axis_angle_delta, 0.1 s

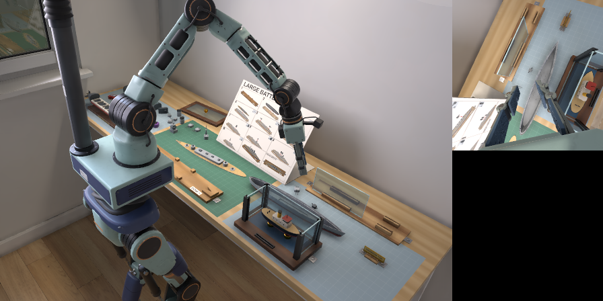R 475 -332 178, 22 -23 -95, -77 -63 -3, 44. Base. Camera -480 -919 936, 59 59 -55, 73 -68 4

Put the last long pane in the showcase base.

position: 5.0 -1.3 -0.1; rotation: 0.02 -0.06 -1.00 14.5
